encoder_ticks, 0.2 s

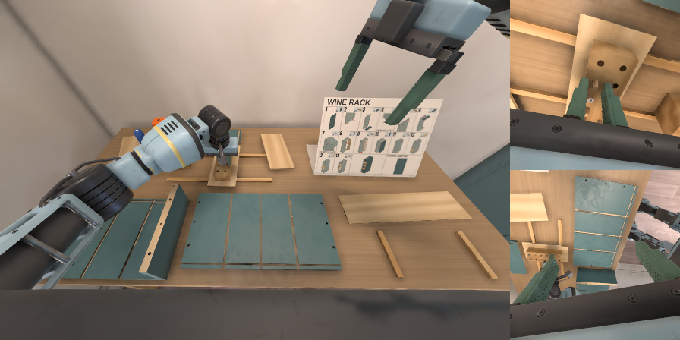R joints 126 39 -64 95 112 -114 -44, 462 -189 423, -6 17 -98, -94 -35 0, 108. L joints 91 16 -68 68 56 -88 47, 631 115 80, 17 0 -98, -1 100 0, 20. Torso joints 422. Base. Head 0 50. Camera 183 0 566, 64 0 -77, 0 -100 0
3484,2488,1318,3129,3320,747,1543,108,3089,2233,1272,2823,2687,1051,2579,20,422,0,0,2048,2049,2617

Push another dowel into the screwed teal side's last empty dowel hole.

3484,2488,1318,3129,3320,747,1543,108,3083,2232,1271,2818,2683,1058,2577,20,422,0,0,2048,2049,2617
